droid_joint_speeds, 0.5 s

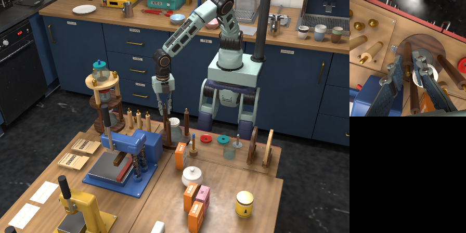R joints -3 35 -36 102 26 51 98, 483 -200 141, 0 0 -100, -61 79 0, 20. Torso joints 422. Base. Camera 1775 402 1172, -74 -31 -60, -37 93 -3

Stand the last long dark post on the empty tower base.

[-0.31, 0.18, -0.46, 0.00, 0.38, 0.13, 1.80, 0.92, 0.000, 0.000, 0.000, 0.000]
